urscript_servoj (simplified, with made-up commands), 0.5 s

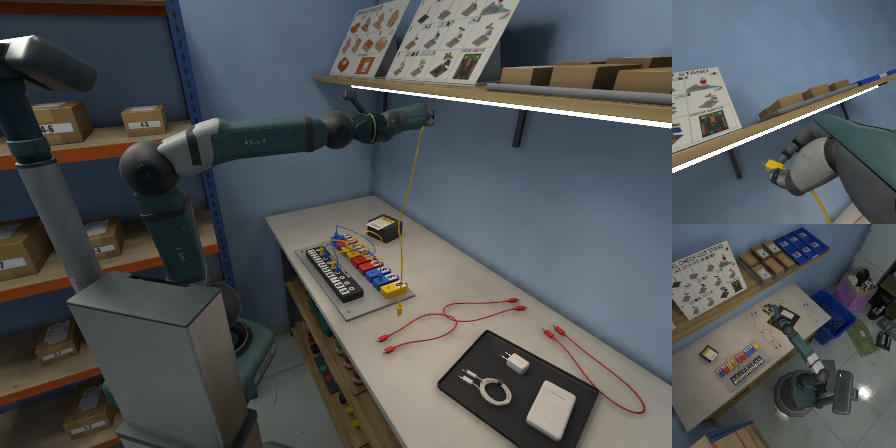R joints 55 -14 105 1 63, 397 -423 602, 89 -35 -29, -24 -91 34, 1, tips 16 36 124, 16 59 125, 7 45 63. Torso joints 603. Base. Camera -438 -438 742, 86 25 -45, 26 -96 -3
servoj([0.9660, -0.2518, 1.8242, 0.0237, 1.1033])
rq_move(252)
set_thumb([0.016, 0.036, 0.124])
set_index([0.016, 0.059, 0.125])
set_middle([0.007, 0.045, 0.063])
set_torso([0.603])
set_base([0.000, 0.000, 0.0000])

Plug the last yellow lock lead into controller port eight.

servoj([0.9638, -0.2480, 1.8198, 0.0320, 1.0919])
rq_move(255)
set_thumb([0.018, 0.048, 0.119])
set_index([0.018, 0.046, 0.120])
